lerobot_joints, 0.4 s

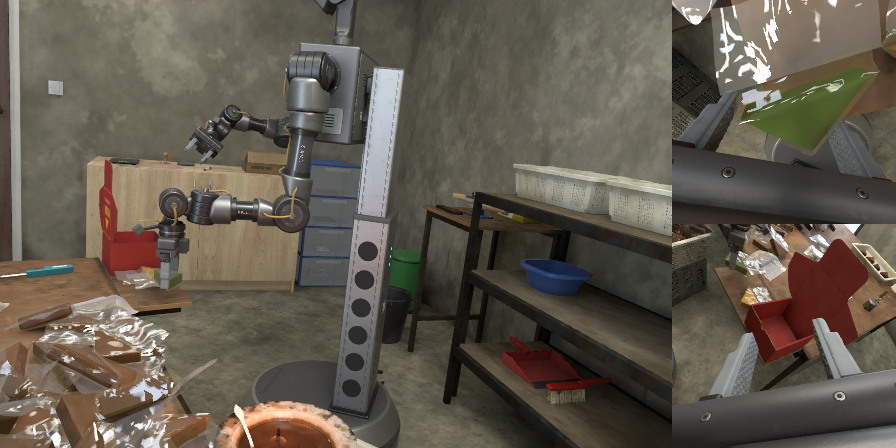R joints 53 30 -50 85 -63 16 1, 556 -57 355, -2 90 -43, 77 29 57, 54. L joints -2 1 23 99 11 -97 -17, 363 412 62, 0 1 -100, 29 -96 -1, 85. Torso joints 807. Base. Camera -340 1632 522, 21 -96 -19, -97 -23 10
{"right_j1.pos": 53.2, "right_j2.pos": 30.1, "right_j3.pos": -50.0, "right_j4.pos": 84.8, "right_j5.pos": -63.0, "right_j6.pos": 16.4, "right_j7.pos": 0.6, "right_grip.pos": 49, "left_j1.pos": -2.3, "left_j2.pos": 0.8, "left_j3.pos": 23.0, "left_j4.pos": 98.7, "left_j5.pos": 10.7, "left_j6.pos": -97.0, "left_j7.pos": -16.8, "left_grip.pos": 77, "t1.pos": 807.1, "forward.pos": 0.0, "left.pos": 0.0, "turn_left.pos": 0.0}

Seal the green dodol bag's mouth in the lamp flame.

{"right_j1.pos": 53.2, "right_j2.pos": 30.1, "right_j3.pos": -50.0, "right_j4.pos": 84.8, "right_j5.pos": -63.0, "right_j6.pos": 16.4, "right_j7.pos": 0.5, "right_grip.pos": 49, "left_j1.pos": -7.0, "left_j2.pos": -2.1, "left_j3.pos": 37.8, "left_j4.pos": 104.4, "left_j5.pos": 12.7, "left_j6.pos": -96.2, "left_j7.pos": -22.9, "left_grip.pos": 72, "t1.pos": 807.1, "forward.pos": 0.0, "left.pos": 0.0, "turn_left.pos": 0.0}
